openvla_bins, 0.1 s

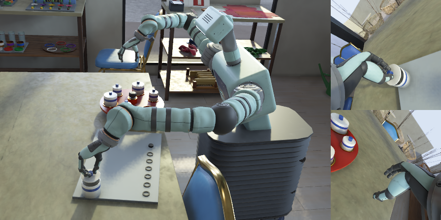R -182 -251 1723, -7 88 48, -97 6 -25, 57, tips 13 4 105, 17 74 105, 3 74 105. L -225 185 1038, -6 88 48, 91 -15 40, 6, tips 13 -28 104, 18 -49 105, 4 -45 106. Base. Camera 765, 7 -88 -48

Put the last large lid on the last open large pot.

128 128 128 128 128 128 182 128 128 128 128 128 128 128 128 128 128 132 129 128 128 128 0 128 128 128 128 128 128 128 128 128 128 128 128
